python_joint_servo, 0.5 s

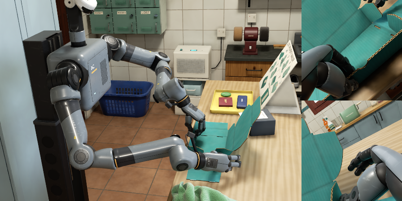R joints 15 29 -18 91 54 -27 52, 683 -156 892, 31 87 -39, 94 -33 0, 51, tips 16 13 124, 27 81 125, 6 81 124, -13 40 67. L joints 51 46 -71 117 30 -77 78, 524 29 882, -8 1 -100, -99 11 8, 0, tips 16 -41 122, 24 -56 124, 6 -54 124, -13 -51 120. Torso joints 658. Base. Camera 748 -1454 1688, -25 89 -39, 97 24 -5
right.servo_j([0.265, 0.499, -0.306, 1.595, 0.950, -0.476, 0.913])
right.gripper.move(0.051)
right.move_thumb(0.016, 0.013, 0.124)
right.move_index(0.027, 0.081, 0.125)
right.move_middle(0.006, 0.081, 0.124)
right.move_ring(-0.013, 0.040, 0.067)
left.servo_j([0.894, 0.802, -1.246, 2.045, 0.527, -1.350, 1.361])
left.gripper.move(0.000)
left.move_thumb(0.016, -0.041, 0.122)
left.move_index(0.024, -0.056, 0.124)
left.move_middle(0.006, -0.054, 0.124)
left.move_ring(-0.013, -0.051, 0.120)
torso.move(0.658)
base.move(0.000, 0.000, 0.000)

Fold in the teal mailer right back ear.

right.servo_j([0.412, 0.558, -0.396, 1.450, 1.460, -0.483, 0.535])
right.gripper.move(0.042)
right.move_thumb(0.017, 0.017, 0.124)
right.move_index(0.027, 0.076, 0.125)
right.move_middle(0.006, 0.076, 0.124)
left.servo_j([0.887, 0.793, -1.257, 2.026, 0.529, -1.339, 1.360])
left.move_thumb(0.021, -0.072, 0.106)
left.move_index(0.023, -0.039, 0.116)
left.move_middle(0.006, -0.045, 0.119)
left.move_ring(-0.013, -0.047, 0.118)
torso.move(0.657)
